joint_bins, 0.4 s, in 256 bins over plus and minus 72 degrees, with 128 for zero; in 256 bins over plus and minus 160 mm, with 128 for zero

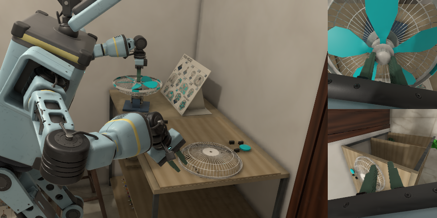R joints 83 75 -72 130 55 -56 127, 477 -291 173, 56 22 -80, -73 -33 -60, 23. L joints 32 74 6 85 72 -103 171, 395 635 180, 0 0 -100, 5 100 0, 29. Torso joints 438. Base. Camera 262 -1235 754, 14 92 -37, 99 -13 7

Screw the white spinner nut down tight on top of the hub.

128 128 128 128 128 128 128 54 128 132 123 127 133 133 64 0 128 128 128 128
